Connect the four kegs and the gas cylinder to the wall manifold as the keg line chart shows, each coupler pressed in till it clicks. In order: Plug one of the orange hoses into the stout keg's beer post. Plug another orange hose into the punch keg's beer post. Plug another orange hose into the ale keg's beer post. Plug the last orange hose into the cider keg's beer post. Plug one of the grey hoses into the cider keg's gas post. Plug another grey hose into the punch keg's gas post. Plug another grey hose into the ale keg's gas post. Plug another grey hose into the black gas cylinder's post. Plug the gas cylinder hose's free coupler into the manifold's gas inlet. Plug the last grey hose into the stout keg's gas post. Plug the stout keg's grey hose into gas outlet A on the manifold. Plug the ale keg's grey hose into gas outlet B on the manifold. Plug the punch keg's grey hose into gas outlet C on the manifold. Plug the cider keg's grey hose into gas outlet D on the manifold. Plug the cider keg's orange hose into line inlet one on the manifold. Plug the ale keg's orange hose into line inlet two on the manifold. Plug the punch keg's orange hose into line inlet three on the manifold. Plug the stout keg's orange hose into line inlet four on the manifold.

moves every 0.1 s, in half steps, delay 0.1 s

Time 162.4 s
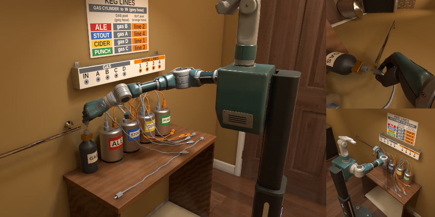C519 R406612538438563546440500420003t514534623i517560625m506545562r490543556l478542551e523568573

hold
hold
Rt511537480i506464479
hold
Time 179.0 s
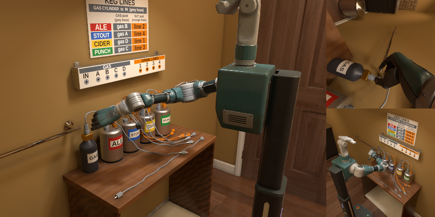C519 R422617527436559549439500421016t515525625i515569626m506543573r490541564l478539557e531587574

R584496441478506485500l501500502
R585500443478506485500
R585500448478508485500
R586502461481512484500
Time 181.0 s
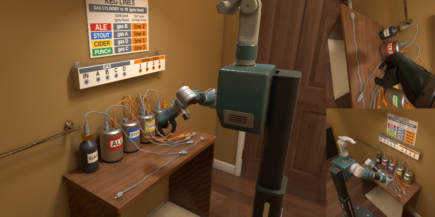C519 R504629543513591540401515496016t515525624i515569626m506544574r490541566l479539559e569600590

R533536537505536487500
R528538537507536488500
R524538537506536490500
R520540536508536490500
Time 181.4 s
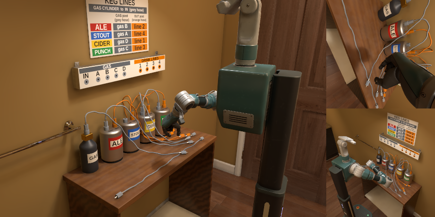C519 R511636551531588536406524522016t515525624i515569626m506544574r490541566l479539559e573602589

R519540538511536489500
R520540536511534489500
R519540538513534490500e499496502
R518540537514534491500e483470517
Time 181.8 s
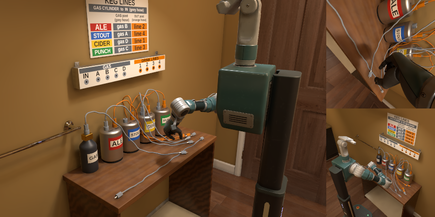C519 R515645559546583532416529547016t515525624i515569626m506544574r490541566l479539559e575605588

R518540537516534491500e471452525
R518538535516534491500e465450523
R518538535516534491500e462458515
R513540531518532492500e458466507
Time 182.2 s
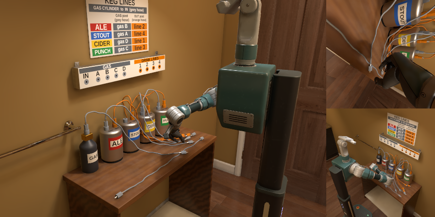C519 R520653567559576528432527569016t515525624i515569626m506544574r490541566l479539559e570597591

R508542529520530493500e456478498
R503542525517526494500e463496490
R498544521515522495500e472510484
R497540514512516496500e474508485
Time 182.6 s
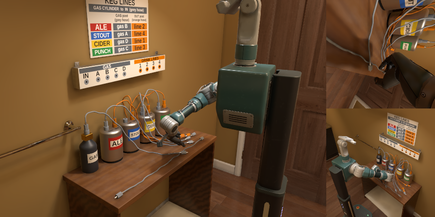C519 R521662573568569524450521584016t515525624i515569626m506544574r490541566l479539559e562593591

R494534509507510498500e473502487
R494524504504506500500e481500493
R497516503
R498508499
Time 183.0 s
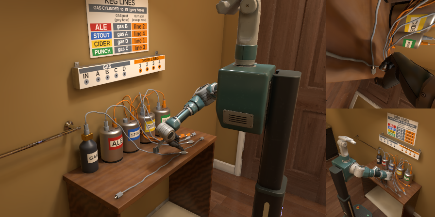C519 R520668576571567522456517588016t515525624i515569626m506544574r490541566l479539559e557594588

hold
hold
hold
R510504506
R522512515498500499500
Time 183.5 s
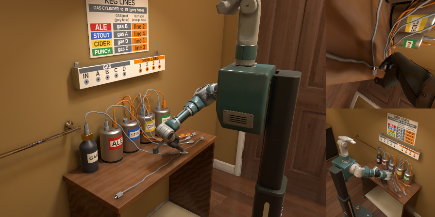C519 R520669576571567522456517588016t515525624i515569626m506544574r490541566l479539559e556595588

R526518517
R521522513498500499500
R512518503
R507512492
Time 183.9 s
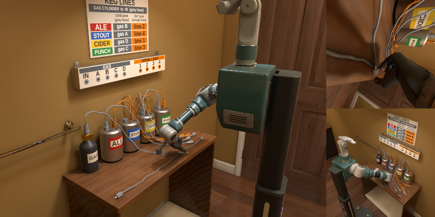C519 R525673579571567521456518588016t515525624i515569626m506544574r490541566l479539559e560595589

R506506485
R507504483
R505504487
R503506493
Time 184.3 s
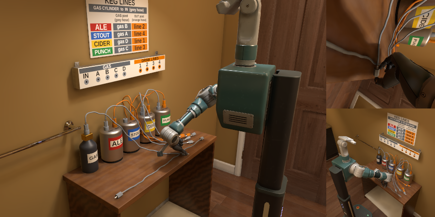C519 R526675577571567521456518588016t515525624i515569626m506544574r490541566l479539559e560596589

R501510498
R499514502
R499514502
R500512500
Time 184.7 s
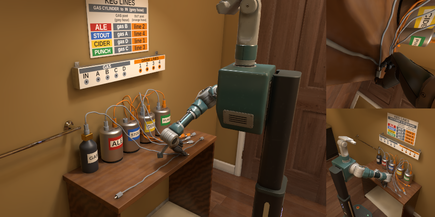C519 R526677577571567522456518588016t515525624i515567625m506544574r490541566l479539559e560598588

R501512498i500502500
Ri500503500
hold
Ri500505501
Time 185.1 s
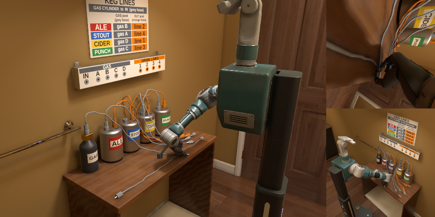C519 R526677578571567522456517588015t515525624i515566624m506544574r490541566l479539559e560598587

Rt500503500i500501501
Rt500505500i500499501
Rt500505500i500498501
Rt500501500i500497501
Rt501510498i501493499
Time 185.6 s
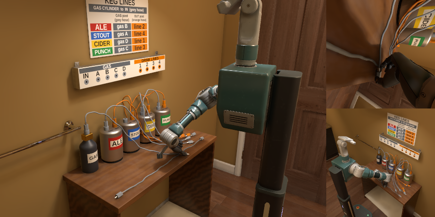C519 R525677578571567523456517588012t515528625i515564625m506544574r490541566l479539559e560598587

Rt503526491i504477491m500500497r500500498l500501498
Rt505540481i507464481r500500497l500500497
R506510491t505539479i508461478m500500497
Rt505538480m500500497r500500497l501501498
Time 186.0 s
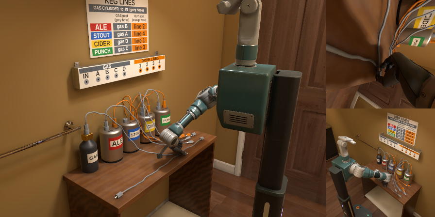C519 R525677578571567523456517588004t515534623i515562625m506544572r490541564l479539558e559598588

Rm500500497r500500497l501501498
Rm500500497l501501498
R506506491t506538480i509461478m500500497r500500497l500500498
R504502491
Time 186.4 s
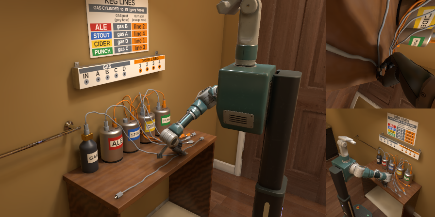C519 R525677578571567523456517588003t515535623i515562625m507544569r490541561l479540555e560598588

R504490491i509460478m500500497r500501497l500500498
R502476490497498501500
R497460492497496503500t506536481i508462480m500500497r500501498l500501498e504474517
R493450491495494507500t504529487i506469486m500500497r500501498
